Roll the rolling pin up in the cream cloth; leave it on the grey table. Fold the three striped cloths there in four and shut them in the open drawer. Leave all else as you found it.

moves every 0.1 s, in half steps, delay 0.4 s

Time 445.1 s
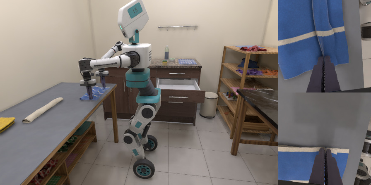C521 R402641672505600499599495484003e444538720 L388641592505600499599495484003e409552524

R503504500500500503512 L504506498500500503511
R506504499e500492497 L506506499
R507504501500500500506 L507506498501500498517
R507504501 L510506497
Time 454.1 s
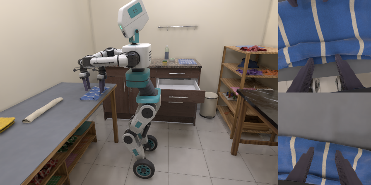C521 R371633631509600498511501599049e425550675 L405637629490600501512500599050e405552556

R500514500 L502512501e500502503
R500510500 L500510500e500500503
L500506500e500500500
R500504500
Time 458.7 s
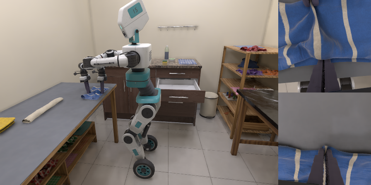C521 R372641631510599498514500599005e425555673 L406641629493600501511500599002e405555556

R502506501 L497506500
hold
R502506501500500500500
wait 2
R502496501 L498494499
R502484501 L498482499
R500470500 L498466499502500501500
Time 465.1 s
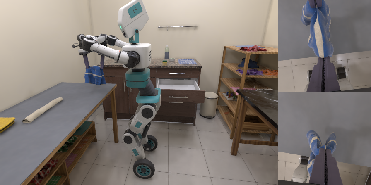C521 R377579632509600498512501599002e430521679 L411579627483599503513499599002e410521552

B500500480
B500500475
L502500501 B500500470
B500500465
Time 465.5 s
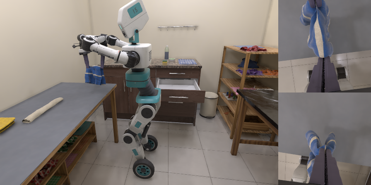C521 R378579634509600498514501599002e431521680 L412579629483599503515499599002e409521553

B500500460
R499502502 B500500455
B500500451
B500500446
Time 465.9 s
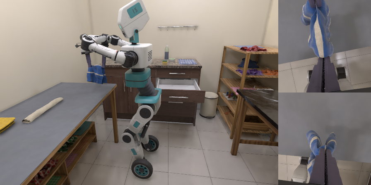C521 R380579642508600497521501598002e436521685 L413579635484599504521499598002e405521560

R500500503 L502500501 B500500442
B500500438
R499502502 B500500435
R499502502 L502502501 B500500431
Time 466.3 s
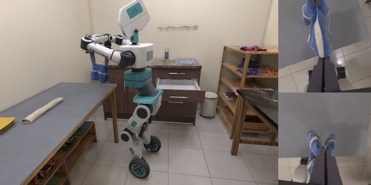C521 R387579661508600496536501593002e447521694 L419579649485599507536499593002e400521574

B500500428
B500500426
B500500423
B500500421
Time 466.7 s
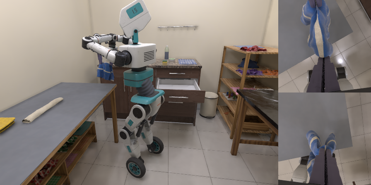C521 R399579683507600495553501585002e465521703 L428579665486599509553499585002e395521594

B500500419
B500500417
B500500416
B500500415
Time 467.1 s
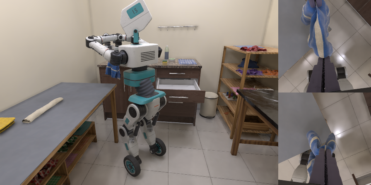C521 R419579706506600493571501570002e487521710 L443579681489599512571499570002e395521619

B500500415
B500500415
B500500415
B500500416
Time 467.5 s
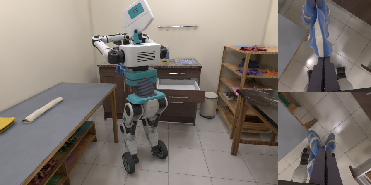C521 R447579724504600492587501550002e513522711 L464579694492599515587499550002e402521647

B500500417
B500500418
B500500419
B500500421
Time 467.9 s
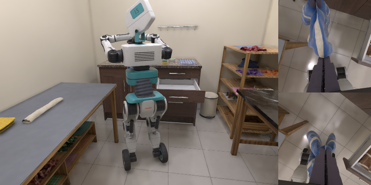C521 R475579734502600491596501529002e539522705 L485579701496599516596499529002e415521672

B500500424
B500500426
B500500429
B500500432
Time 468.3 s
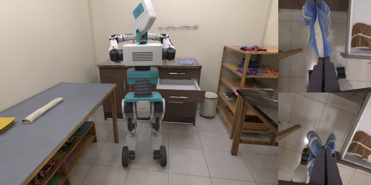C521 R511579738499600491600501501002e563522693 L511579703500599517600499501002e434521692

B500500436
B500500440
L498498499501500498500 B500500444
B500500448
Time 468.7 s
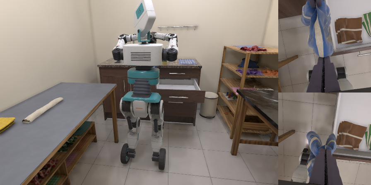C521 R540579733497600492598501479002e580521678 L532579699504599516598499478002e455521706

R499500502 B500500452
L500500500 B500500456
B500500461
B500500467
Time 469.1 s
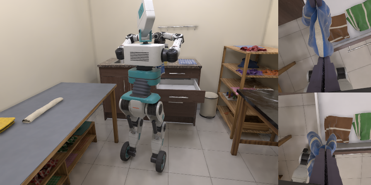C521 R562579724496600492592501461002e592521662 L548579693508598516592499461002e474521714

B500500472
B500500477
R499500502 B500500482
L497500500 B500500487
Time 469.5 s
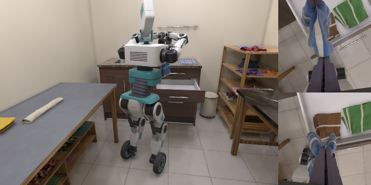C521 R576579716495600493587501450002e598522650 L559579686510598515586499450002e488521717

R499500502 B500500493
B503500498
B513500500
B529500500
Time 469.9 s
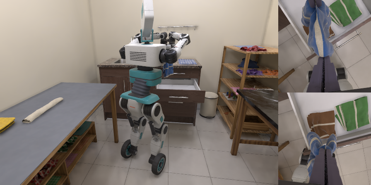C521 R583579711494600493583501444002e601522643 L564579683511598514583499444002e496521718

L503502505499500502500 B542500499
B548500499
B546500499
B536500499
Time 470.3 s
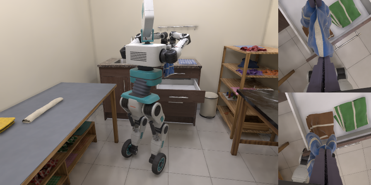C521 R585579713495600494583501444002e603522644 L566579685511598514582499443002e499521720

L498498496 B520500500
hold
hold
hold
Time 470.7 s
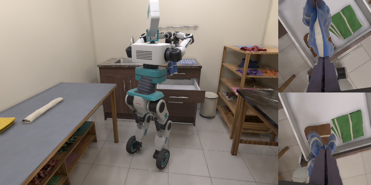C521 R597579728494600493582501443002e614522659 L577579700510599514582499443002e510521735

hold
hold
hold
hold
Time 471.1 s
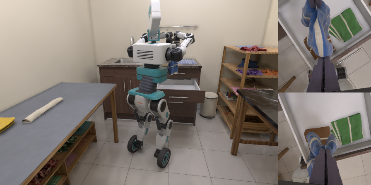C521 R599579732495600493583501444002e617522663 L580579703511598514582499443002e514521739

R500500500 L500500500
hold
hold
hold
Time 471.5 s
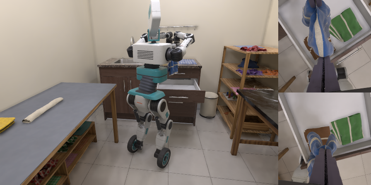C521 R600579732494600493582501443002e617522663 L580579703510598514582499443002e514521739

hold
hold
hold
hold
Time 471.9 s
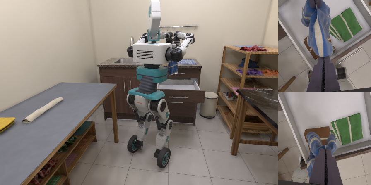C521 R600579732495600493583501444002e617522663 L580579703510599514582499443002e514521739

hold
hold
hold
hold
